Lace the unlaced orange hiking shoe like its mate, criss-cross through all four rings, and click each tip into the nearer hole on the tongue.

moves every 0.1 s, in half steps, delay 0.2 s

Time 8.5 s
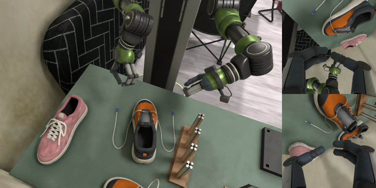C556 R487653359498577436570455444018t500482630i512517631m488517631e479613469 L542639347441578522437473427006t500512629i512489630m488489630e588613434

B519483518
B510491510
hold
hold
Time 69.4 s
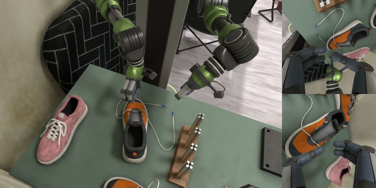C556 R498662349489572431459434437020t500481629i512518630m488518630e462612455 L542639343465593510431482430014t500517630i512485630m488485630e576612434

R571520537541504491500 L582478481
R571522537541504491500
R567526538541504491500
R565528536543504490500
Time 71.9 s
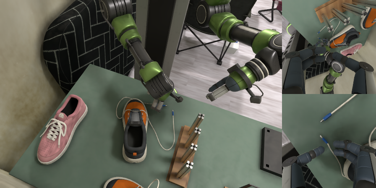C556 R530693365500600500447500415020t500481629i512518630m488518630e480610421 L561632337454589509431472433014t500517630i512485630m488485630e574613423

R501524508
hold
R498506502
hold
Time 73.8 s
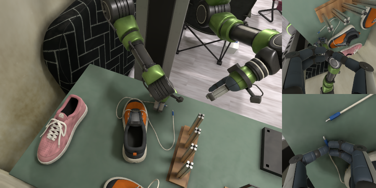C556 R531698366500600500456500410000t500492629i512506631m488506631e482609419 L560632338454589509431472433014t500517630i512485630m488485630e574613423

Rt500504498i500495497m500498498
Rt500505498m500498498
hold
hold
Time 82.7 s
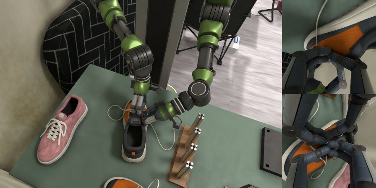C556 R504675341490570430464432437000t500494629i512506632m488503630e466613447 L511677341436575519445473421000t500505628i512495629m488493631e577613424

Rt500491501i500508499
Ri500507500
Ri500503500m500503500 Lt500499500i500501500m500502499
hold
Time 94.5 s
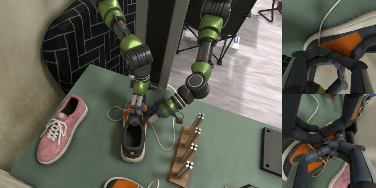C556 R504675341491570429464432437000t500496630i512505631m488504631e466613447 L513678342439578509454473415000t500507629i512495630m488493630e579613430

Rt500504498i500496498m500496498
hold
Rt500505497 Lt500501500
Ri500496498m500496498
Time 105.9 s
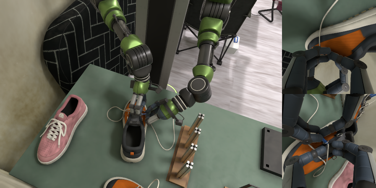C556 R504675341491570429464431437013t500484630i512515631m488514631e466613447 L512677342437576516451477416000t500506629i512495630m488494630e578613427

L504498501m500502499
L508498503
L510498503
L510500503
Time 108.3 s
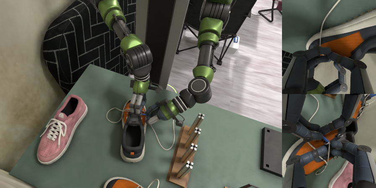C556 R504675342491570429464431437010t500486630i512513631m488513631e466613448 L513678342437576516451477416000t500505629i512496630m488494631e577613427

Rt500505500i500495500m500495500
Rt500505500i500495500m500495500
Rt500506499i500494499m500494499 Lt500498499m500503498
Ri500494499m500494499
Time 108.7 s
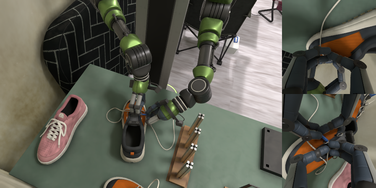C556 R503675342491570429464431437000t500493630i512507631m488507631e465613448 L513678342437576516451477416000t500505629i512496630m488494631e577613427

Rt500503498i500497498m500497498
Rt500505497i500496498m500496498
Ri500495497m500496497
Lt500499499m500502499
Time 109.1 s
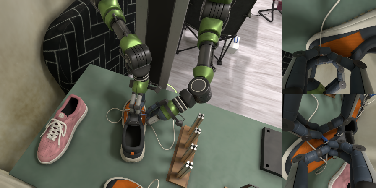C556 R503675342491570429464431437000t500494631i512506632m488505632e465613448 L513678342437576516451477416000t500505629i512496630m488494631e577613427

Ri500496498 Lt500500499i500501500m500501500
Lt500502500i500498500m500498500
Ri500496497 Lt500503500i500497500m500497500
Rt500505496i500495497m500495497 Lt500504500i500495500m500495500
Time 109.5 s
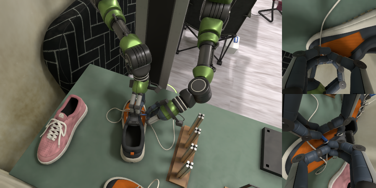C556 R503675342491570429464432437000t500495631i512506632m488505632e465613448 L513678342437576516451477416000t500505629i512496630m488494631e577613427

Rt500504497i500496498m500496498 Lt500509500i500492500m500492500
Li500493500
Lt500506501
hold
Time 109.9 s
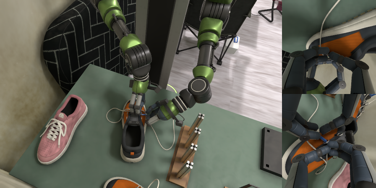C556 R503675342491570429464432437000t500495630i512505631m488505632e465613448 L513677342437576516451477416002t500510629i512491630m488490631e577613427

hold
Li500499500
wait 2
L496500502495492507500t500498499i500501500m500502499
L495502505492484513500t500496498i500502499m500503498
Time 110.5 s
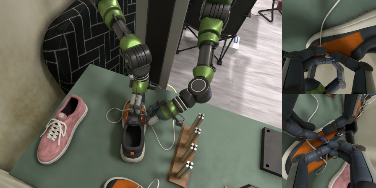C556 R503675342491570429464432437000t500495630i512505631m488505632e465613448 L513677342437576516451477416013t500515630i512486630m488485631e577613427

L495504507488478518500t500499499i500501500m500501499
L495502505486476518500t500500501m500501500
L495502505486476518500t500501501i500500501m500500501
L494502503488478516500
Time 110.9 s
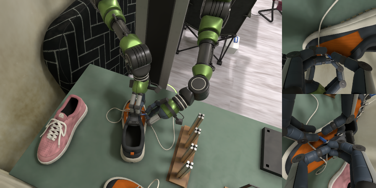C556 R503675342491570429464432437000t500495630i512505631m488505632e465613448 L512678342430571507461470413009t500513628i512487630m488487630e578613430

L492502503493484511500
L490502501
hold
hold
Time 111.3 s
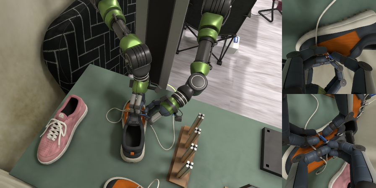C556 R503675342491570429464432437000t500495630i512505632m488505632e465613448 L510678342425565494474462411010t500514629i512487631m488487631e580612435

hold
Lt500501501
Rt500505497
Ri500496498m500495498 Lt500496501i500505500m500505500
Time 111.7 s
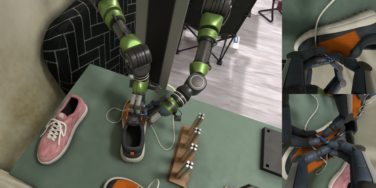C556 R503675342491570429464432437000t500495630i512505632m488505632e465613448 L510678342424565494475462411009t500513629i512487631m488487631e581612435

Rm500495497
Rt500506496i500495497 Lt500496501i500505500m500505500
Lt500495500i500505500m500505500
Lt500499500i500501500m500501500
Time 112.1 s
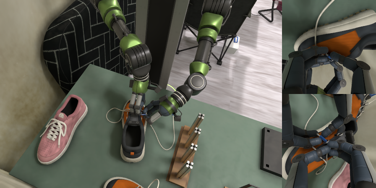C556 R503675342491570429464432437000t500495630i512505632m488505632e465613448 L510678342424565494475462411004t500511629i512490631m488490631e581612435

Lt500498498i500501498m500502498
Lt500497497i500502498m500503497
Lt500496497m500504497
Li500503499m500504498
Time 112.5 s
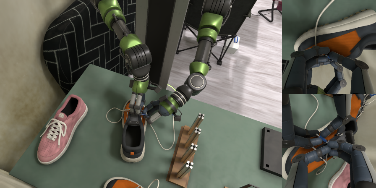C556 R503675342491570429464432437000t500495630i512505631m488505632e465613448 L510678342424565494474462411000t500508629i512493630m488492631e581612435

hold
Lm500505498
Rt500504497i500497498m500496497
Rt500498498i500502499m500501498
Rt500492499i500507499m500507499
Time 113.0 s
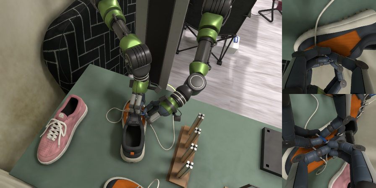C556 R503675342491570429464432437000t500495630i512505631m488505632e465613448 L510678342424565494474462411000t500507628i512496629m488492630e581612435

Rt500490500i500509500m500509500
Rt500490500i500508500m500509500
Rt500495500m500505500
Ri500502500
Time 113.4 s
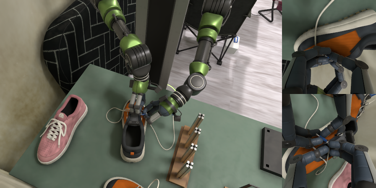C556 R503675342491570430464432436003t500489629i512510630m488509630e465613448 L510678342424565494474462411000t500507628i512496629m488492630e581612435

hold
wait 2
L502498502499502494500
L506500503499506490500
L508500503498508486500
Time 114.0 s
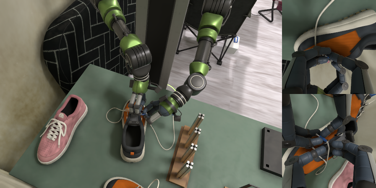C556 R503675342491570429464431437013t500484629i512514631m488514631e465613448 L510678342424565494474462411000t500507628i512496629m488492630e581612435

L511500505500508484500
L512498502500508482500
L514498502502508482500
L516498502504508481500
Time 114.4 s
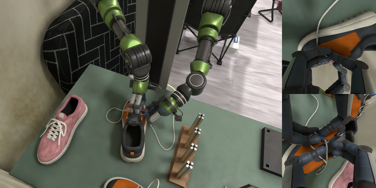C556 R503675342491570429464431437013t500484629i512514631m488514631e465613448 L511679342430571496468464413000t500507628i512496629m488492630e581612435

L517498504504510481500
L519496504504508481500
L521494503503508479500
L523494503503506479500
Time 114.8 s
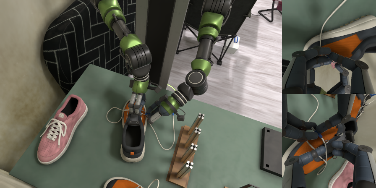C556 R503675342491570429464431437013t500484629i512514631m488514631e465613448 L514679342438578501459469414000t500507628i512496629m488492630e580612435

L520494501504506481500
L514496502502504486500
hold
Lt500497499m500505497
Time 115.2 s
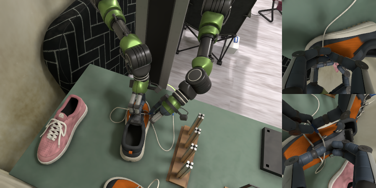C556 R503675342491570429464431437013t500484629i512514631m488514631e465613448 L518678342447585505453476415000t500507628i512496629m488492630e580612434

hold
hold
hold
hold
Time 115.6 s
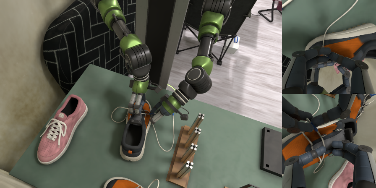C556 R503675342491570429464431437013t500484629i512514631m488514631e465613448 L518678342449586505452477415000t500507629i512496629m488492630e580612434

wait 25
Li500501500m500506497
hold
hold
hold
hold
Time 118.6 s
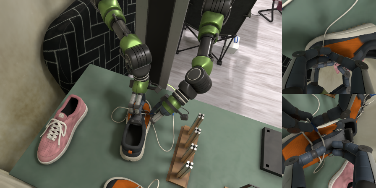C556 R503675342491570429464431437013t500484629i512514631m488514631e465613448 L518678342449586505452477415000t500507629i512496629m488493630e580612434

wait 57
L500498498500504500500
L499496494500508500500
L499494492500510500500
L497494490500510500500
L497496490500510500500
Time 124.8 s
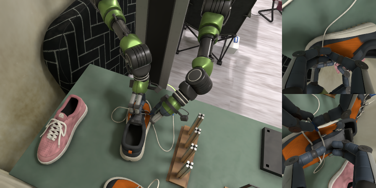C556 R503675342491570429464431437013t500484629i512514631m488514631e465613448 L518678342450586507450477417000t500507629i512496629m488493630e580612433

L495496491500512500500t500497499m500506496
L495496493498512500500
L493496495500512500500
L496498497
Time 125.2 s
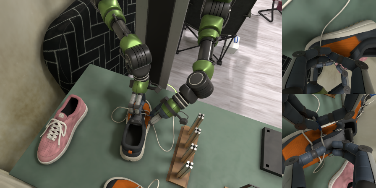C556 R503675342491570429464431437013t500484629i512514631m488514631e465613448 L518677340450586510444477420000t500508629i512496629m488493630e578613430

hold
hold
hold
L502498502
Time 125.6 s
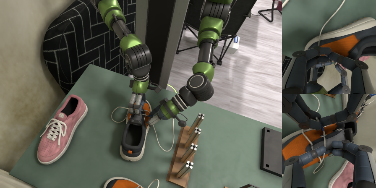C556 R503675342491570429464431437013t500484629i512514631m488514631e465613448 L517677339451586512441477422000t500508629i512496629m488493630e578613427

L506498499
L508498497
L510498497
L510498497
L510496497
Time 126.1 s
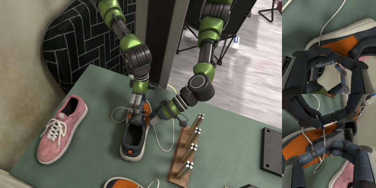C556 R503675342491570429464431437013t500484629i512514631m488514631e465613448 L518677339451586512441477422000t500508629i512496629m488493630e577613427

hold
hold
hold
R499488506
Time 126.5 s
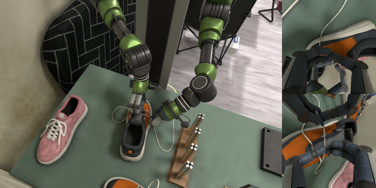C556 R503675342491570429464431437013t500484629i512514631m488514631e465613448 L519676338451586512441477422000t500508629i512496629m488493630e577613426

R496476513 L500498502498502500500
R486466520 L504492501487506496500
R477462525 L510486501474510489500
R464458531 L512480500465514482500
R456456536 L514478500461516481500
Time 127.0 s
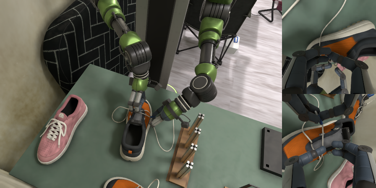C556 R502672344491570430464432436013t500484629i512514631m488514631e465613450 L519676338451587511440476424000t500508629i512496629m488493630e577613427

R450456537500500500500 L514478500463518479500
R450458537 L514480500463518479500
R465470527 L514480498465518476500
R482484514 L514480498465518476500
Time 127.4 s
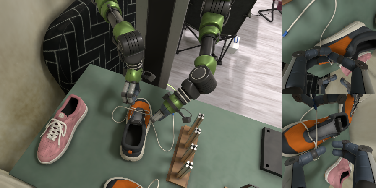C556 R496665349491570430464432436013t500484629i512514631m488514631e462612457 L522673337461592496431468435000t500508629i512496629m488493630e579612432

L514480498466518474500
L514480500468518472500
L514480500468518472500
L514480500470518472500t500496498m500505497
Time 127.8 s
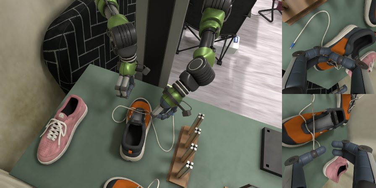C556 R491661352491570430464432436013t500484629i512514631m488514631e461611462 L525670336473594480420467450000t500508629i512496629m488493630e582611437

L514480498470516470500
L514480498474516469500
L510486499481512478500
hold
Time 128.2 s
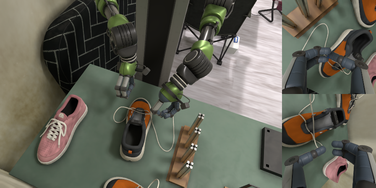C556 R491661352491570430464432436013t500484629i512514631m488514631e461611461 L527667335487593465410474465000t500507629i512496629m488493630e584610440

hold
L500498502
hold
hold
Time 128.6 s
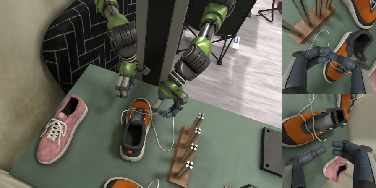C556 R491661352491570430464432436013t500484629i512514631m488514631e461611461 L529665335493591458406480472000t500507629i512496629m488493630e586610441

hold
hold
hold
hold
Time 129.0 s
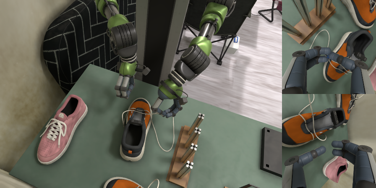C556 R491661352491570430464432436013t500484629i512514631m488514631e461611461 L529665335493591458406480472000t500507629i512496629m488493630e586610441

R479476507505514477500 L504476499485516496500
R459454513510530452500 L508454499471532492500
R442436518514542436500 L510436499460544489500
R438432520515546431500 L510432501456548487500
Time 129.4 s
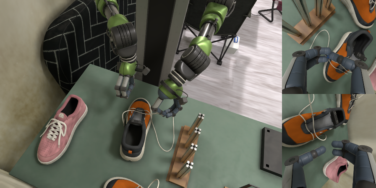C556 R490661352491571430461433436013t500484629i512514631m488514631e461611462 L529664335493590457406480474000t500507629i512496629m488493630e586610442

R436434518520548433500 L510430499454546484500
R434440517522548435500 L510432497451544482500
R431446513524550438500 L507432495451542480500
R427452511527552440500 L503432496451540478500
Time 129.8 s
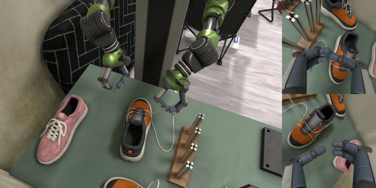C556 R481650356504578438425461447013t500484629i512514631m488514631e469610466 L530653334485578439401484504000t500507629i512496629m488493630e586608448

R423458512531552442500 L498430496457540475500
R417464513533554443500 L492426497462538475500
R415468511535554445500 L481418496472538473500
R413472511536556449500 L473412495480540472500
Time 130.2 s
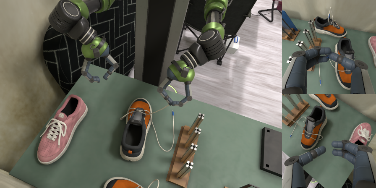C556 R469641358517584448405500470013t500484629i512514631m488514631e475612460 L531641333477560424405502530000t500507629i512496629m488493630e586606453

R412474509540556451500 L465408496484540472500
R412474509543556454500 L461410497486540472500
R412474509545556456500 L457410497484538472500
R413474511547556458500 L457408497484538472500
